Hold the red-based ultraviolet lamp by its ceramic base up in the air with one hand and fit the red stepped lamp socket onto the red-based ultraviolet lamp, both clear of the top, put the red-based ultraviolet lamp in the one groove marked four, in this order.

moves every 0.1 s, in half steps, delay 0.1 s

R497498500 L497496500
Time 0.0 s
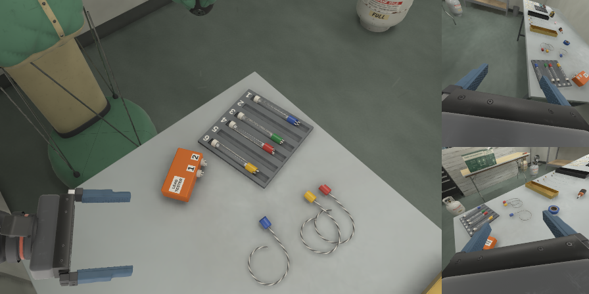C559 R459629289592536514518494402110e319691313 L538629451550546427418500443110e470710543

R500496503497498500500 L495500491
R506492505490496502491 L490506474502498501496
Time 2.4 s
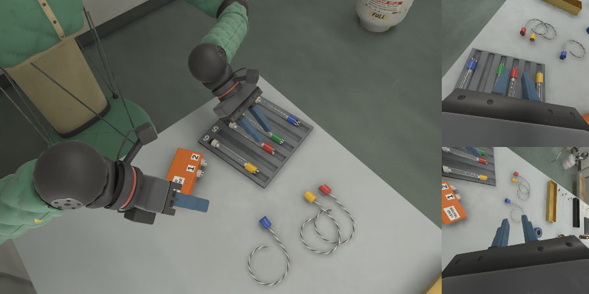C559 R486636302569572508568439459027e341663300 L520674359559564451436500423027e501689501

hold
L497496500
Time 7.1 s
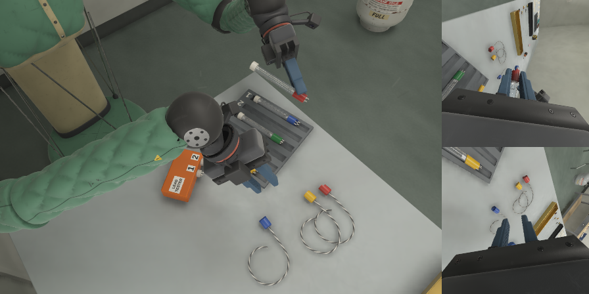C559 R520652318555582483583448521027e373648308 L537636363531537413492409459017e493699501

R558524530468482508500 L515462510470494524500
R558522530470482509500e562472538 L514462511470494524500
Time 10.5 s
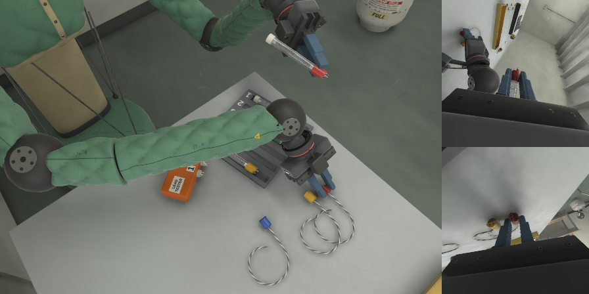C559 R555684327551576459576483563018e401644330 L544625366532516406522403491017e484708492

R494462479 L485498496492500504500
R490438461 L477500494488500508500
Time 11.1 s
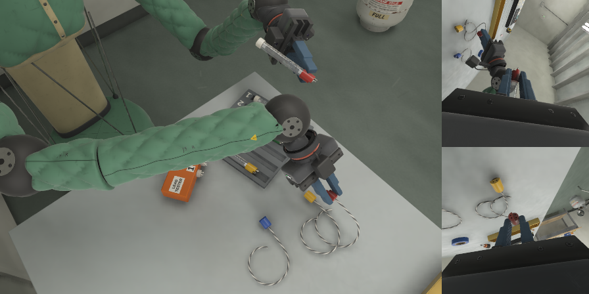C559 R552664315551576459576483563018e398633323 L536627364530504405533406507017e471717486

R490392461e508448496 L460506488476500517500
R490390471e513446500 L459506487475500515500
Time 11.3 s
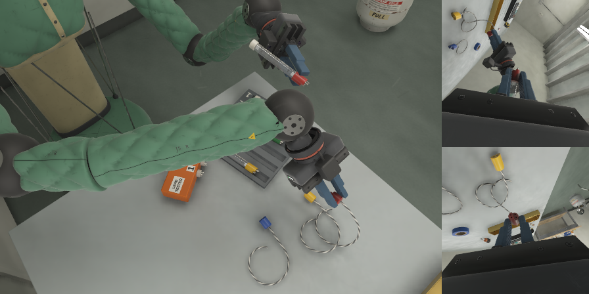C559 R551653310551576459576483563018e397627322 L532628363530498405539409514017e464721483

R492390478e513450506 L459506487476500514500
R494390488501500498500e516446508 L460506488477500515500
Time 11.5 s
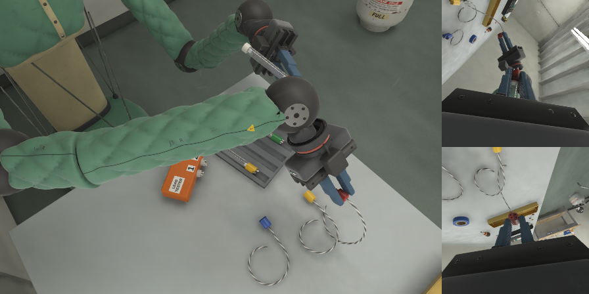C559 R551642308551576459576483563018e398622321 L528629361530491405544413522017e457725480

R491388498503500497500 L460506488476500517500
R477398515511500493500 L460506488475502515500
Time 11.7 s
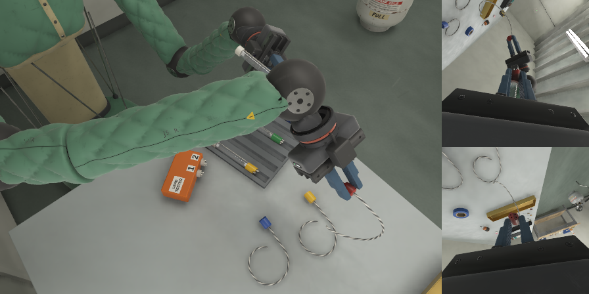C559 R550630307552576460575482563018e398616320 L525630360531485406549418529017e449728476

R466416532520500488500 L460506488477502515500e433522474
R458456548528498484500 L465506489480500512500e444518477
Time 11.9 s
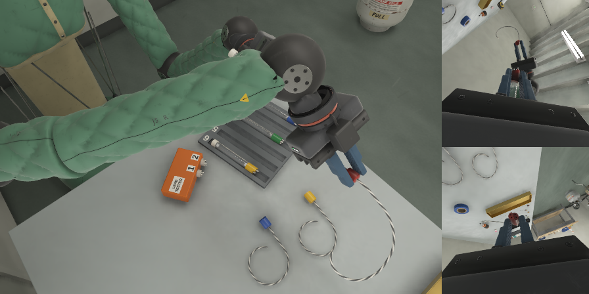C559 R547622310555576465575474561018e395614318 L521631359531479407554424535017e441731473

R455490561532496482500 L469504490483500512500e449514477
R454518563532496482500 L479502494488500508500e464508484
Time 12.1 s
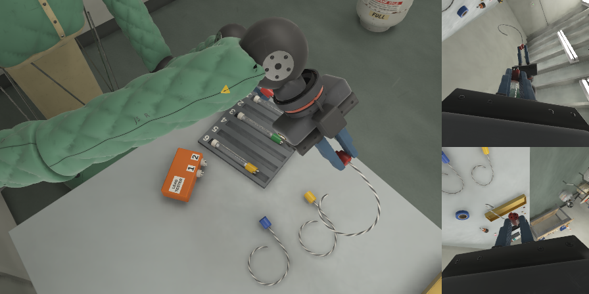C559 R543620316560576474572463559018e391619314 L518632358532475409557428540017e435733471

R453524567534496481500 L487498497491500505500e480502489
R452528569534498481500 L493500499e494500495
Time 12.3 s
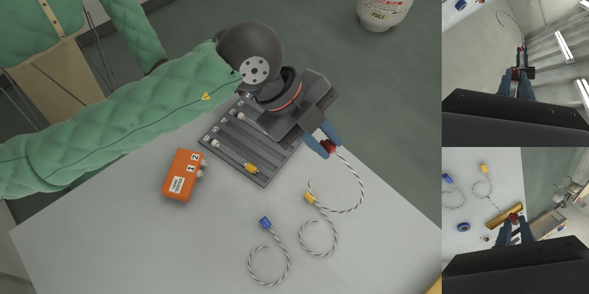C559 R539622322564574481569454556018e389623313 L517632358532473409558431542017e433733471

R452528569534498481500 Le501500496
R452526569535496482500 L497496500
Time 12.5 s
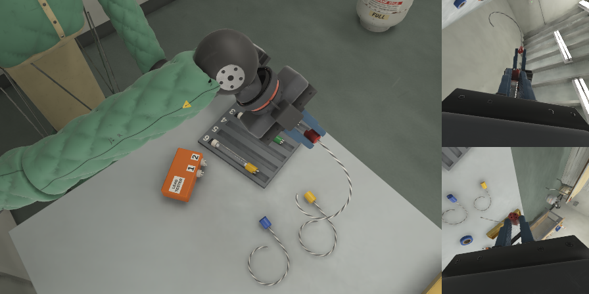C559 R535625329569571490565444550018e384632311 L516632358533472410559432543017e432733470

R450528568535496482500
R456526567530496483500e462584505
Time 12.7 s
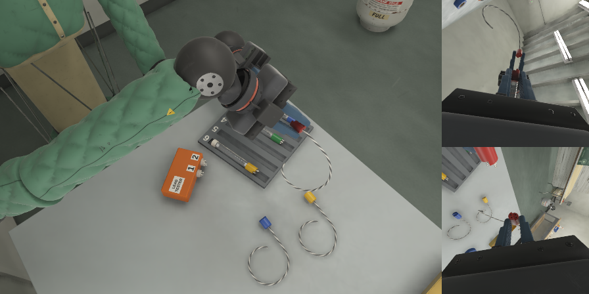C559 R528628338575566502559431541018e377646310 L516632358533472410559431543017e431733470

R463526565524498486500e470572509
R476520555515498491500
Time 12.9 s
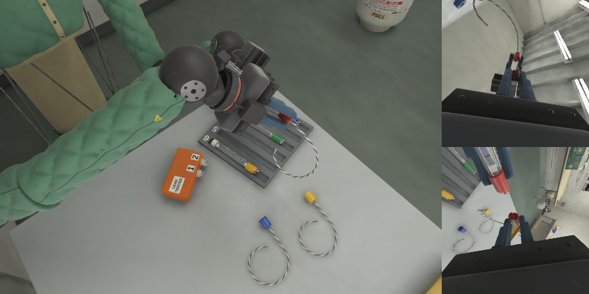C559 R525631344579561508555425535018e373653310 L516632358533472410559431543017e431733470

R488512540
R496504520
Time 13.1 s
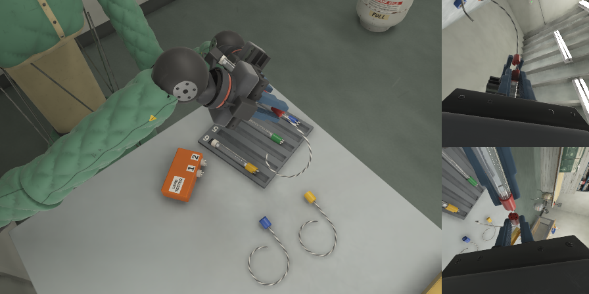C559 R524633349580560510554423534018e372656311 L516632358533472410559431543017e431733470

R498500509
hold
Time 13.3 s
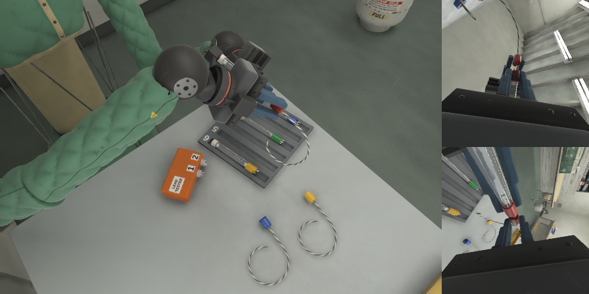C559 R524633350579560509554423534018e372656312 L516632358533472410559431543017e431733470

hold
hold
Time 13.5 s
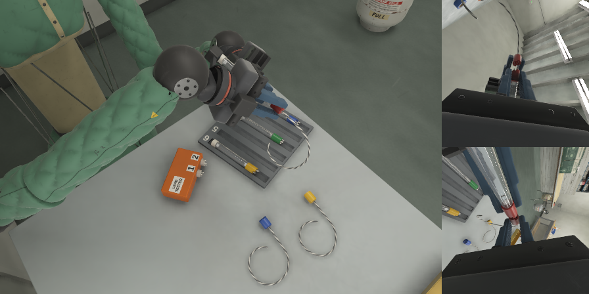C559 R524633350579560510554423534018e373656312 L516632358533472410559431543017e431733470

hold
L497496500
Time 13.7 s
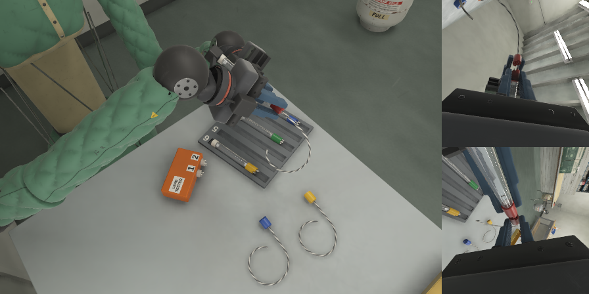C559 R524633350579560510554423534018e373656312 L516632358533472410559431543017e431733470

hold
hold
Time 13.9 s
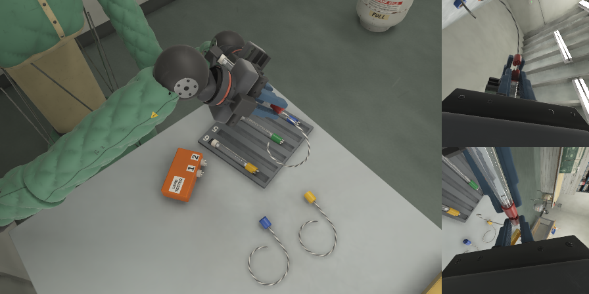C559 R524633350579560510554423534018e373656312 L516632358533472410559431543017e431733470

hold
hold
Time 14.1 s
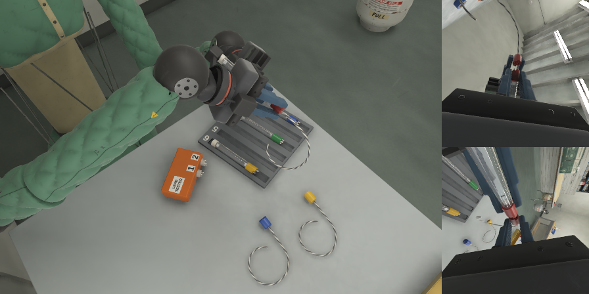C559 R524633350579560510554423534018e373656312 L516632358533472410559431543017e431733470

hold
hold
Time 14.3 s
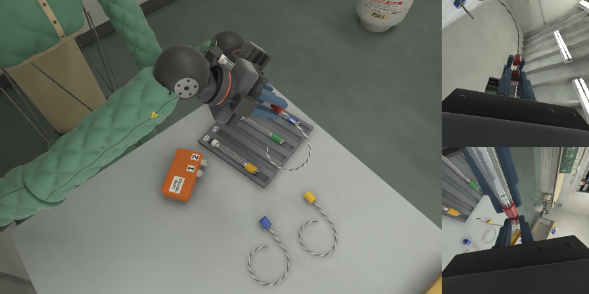C559 R524633350579560510554423534018e373656312 L516632358533472410559431543017e431733470

hold
hold
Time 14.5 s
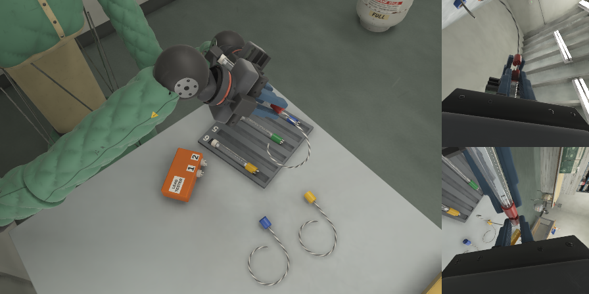C559 R524633350579560510554423534018e373656312 L516632358533472410559431543017e431733470

hold
hold
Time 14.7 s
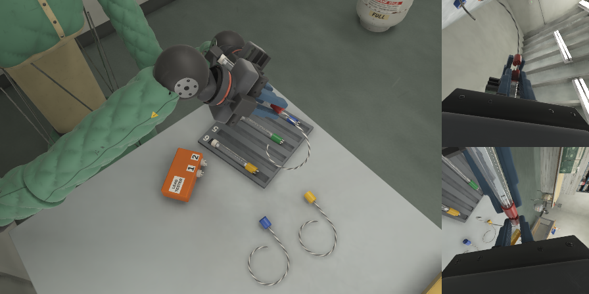C559 R524633350579560510554423534018e373656312 L516632358533472410559431543017e431733470

hold
hold
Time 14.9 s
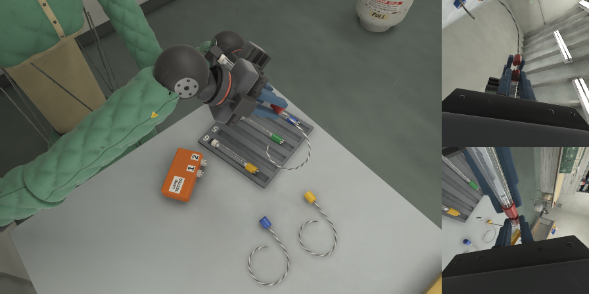C559 R524633350579560510554423534018e373656312 L516632358533472410559431543017e431733470

hold
hold
R496494499504496498500
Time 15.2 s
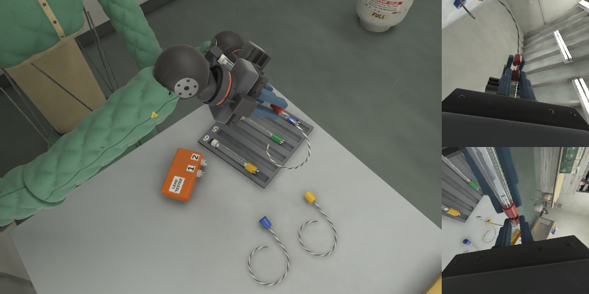C559 R524633350579560510554423534018e373656312 L516632358533472410559431543017e431733470

R494492498508492496500
R495492496510492498500
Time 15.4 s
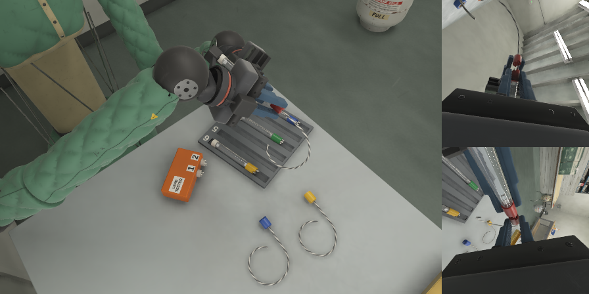C559 R523633349580559513552422534018e372657312 L516632358533472410559431543017e431733470

R496492499508492496500
hold
